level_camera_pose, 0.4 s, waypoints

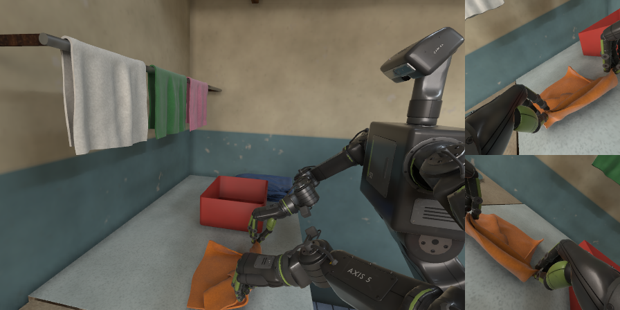R 94 430 692, -29 96 -5, -96 -28 9, 0, tips 17 37 125, 22 52 126, 3 47 126, -13 47 121, -28 49 109. L 53 429 487, -18 94 30, 90 28 -34, 0, tips 15 -45 122, 24 -60 127, 4 -42 122, -12 -47 121, -28 -49 109. Base. Camera 487, 1 21 98, 100 -4 0
R524607423471596495404472509000t500500500i500500500m500500500r500500500l500500500 L513607372482594530590528466000t500500500i500500500m500500500r500500500l500500500 B500500500

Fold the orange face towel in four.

R530612421474596494404474509000t503537481i497477489m502489493 L520612370484594529590526465000t505472484i495526489m501503497r500499500
